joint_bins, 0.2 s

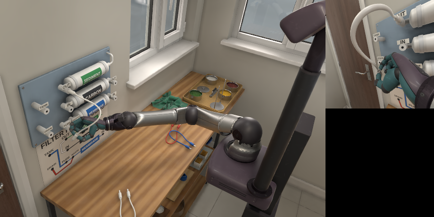R joints 26 112 101 88 38 -12 -104, 652 354 347, 14 89 -42, 84 12 53, 3, tips 18 32 107, 20 57 109, 7 43 68, -10 40 60, -21 40 54. Torso joints 805. Camera -39 939 1108, 38 -73 -57, -85 -51 9

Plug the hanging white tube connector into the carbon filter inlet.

129 125 125 128 131 132 128 0 128 128 128 128 128 128 128 128 127 128 128 127 128 128 127 128
